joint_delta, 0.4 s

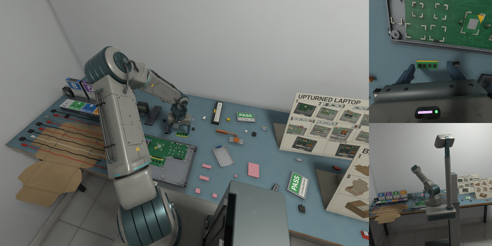R joints 51 53 -42 110 55 40 -48, 124 -475 45, 0 0 -100, 98 20 0, 82. Torso joints 563. Base. Head -74 49. Camera -55 75 771, 18 -64 -75, -96 -27 0

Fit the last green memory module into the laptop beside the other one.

R516525498476514509545500 B500500500
